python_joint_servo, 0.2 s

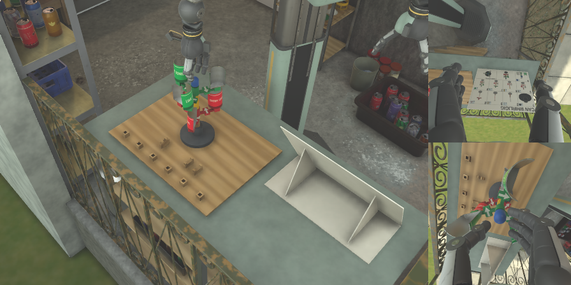R joints 115 22 92 127 67 11 -16, 163 -581 319, 0 0 -100, -70 71 0, 31, tips 0 -25 145, 23 23 147, 0 24 147, -23 23 146. L joints 128 2 -110 93 -69 37 23, 482 -48 448, 0 0 -100, 93 37 0, 126, tips 0 76 145, 23 -74 147, 0 -74 147, -23 -74 147. Torso joints 887. Camera 1229 -950 1232, -62 25 -75, 38 92 0
right.servo_j([2.004, 0.385, 1.599, 2.222, 1.174, 0.194, -0.276])
right.gripper.move(0.031)
right.move_thumb(0.000, -0.025, 0.145)
right.move_index(0.023, 0.023, 0.147)
right.move_middle(0.000, 0.024, 0.147)
right.move_ring(-0.023, 0.023, 0.146)
left.servo_j([2.235, 0.036, -1.928, 1.631, -1.199, 0.641, 0.409])
left.gripper.move(0.126)
left.move_thumb(0.000, 0.076, 0.145)
left.move_index(0.023, -0.074, 0.147)
left.move_middle(0.000, -0.074, 0.147)
left.move_ring(-0.023, -0.074, 0.147)
torso.move(0.887)

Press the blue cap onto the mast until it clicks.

right.servo_j([2.005, 0.385, 1.597, 2.218, 1.174, 0.197, -0.273])
right.gripper.move(0.025)
right.move_thumb(0.000, -0.022, 0.145)
right.move_index(0.023, 0.019, 0.147)
right.move_middle(0.000, 0.019, 0.146)
right.move_ring(-0.023, 0.020, 0.146)
